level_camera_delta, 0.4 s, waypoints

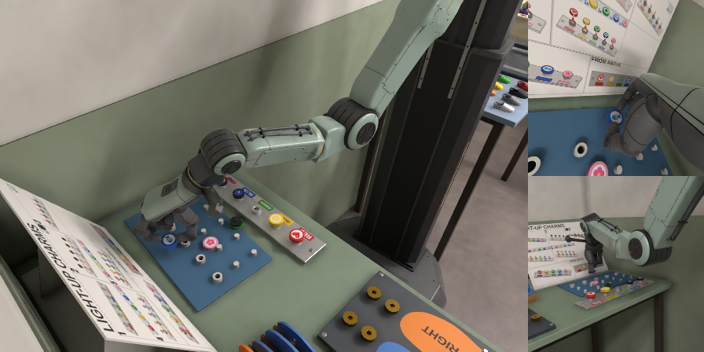R -198 675 568, -2 100 0, -100 -2 -3, 15, tips 22 32 129, 23 80 130, 8 52 83, -13 50 73. Camera 1535, 1 65 76, 100 -1 0

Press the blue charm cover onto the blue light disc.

R594495612500496499497t500501499i500498500m500500500r500500501
